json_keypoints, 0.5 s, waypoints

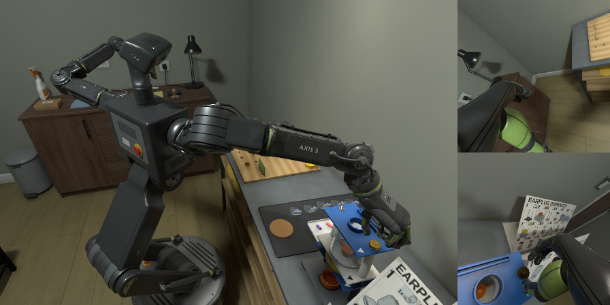R 119 -771 302, 0 2 -100, 14 -99 -2, 33, tips 15 23 124, 24 71 125, 7 71 125, -10 40 66, -21 39 59. L 312 482 385, 0 0 -100, -100 0 0, 96, tips 15 12 123, 21 -106 124, 4 -106 125, -13 -107 122, -28 -104 102. Base. Camera -415 -793 815, 61 57 -55, 67 -74 -3
{"right": {"points": [118.7, -772.8, 421.6, 115.7, -744.5, 302.1, 122.9, -797.1, 301.2], "thumb": [15.2, 22.8, 124.2], "index": [23.7, 70.6, 125.4], "middle": [6.7, 71.1, 125.3], "ring": [-10.1, 39.8, 65.7], "little": [-21.4, 39.1, 59.3]}, "left": {"points": [311.9, 482.4, 505.4, 253.9, 482.4, 385.4, 369.9, 482.4, 385.5], "thumb": [15.0, 12.0, 123.1], "index": [21.1, -105.7, 124.2], "middle": [4.0, -106.2, 125.3], "ring": [-12.5, -106.9, 121.5], "little": [-28.1, -104.4, 102.2]}, "base": [0.0, 0.0, 0.000]}

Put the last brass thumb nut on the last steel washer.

{"right": {"points": [117.1, -772.1, 421.6, 114.7, -743.0, 302.2, 121.2, -795.6, 301.1], "thumb": [15.1, 22.7, 124.0], "middle": [6.6, 71.7, 125.7], "ring": [-10.2, 40.0, 65.0], "little": [-20.7, 39.1, 58.7]}, "left": {"points": [311.7, 482.1, 505.8, 253.7, 482.0, 385.8, 369.7, 482.0, 385.8]}, "base": [0.4, 0.5, 0.000]}
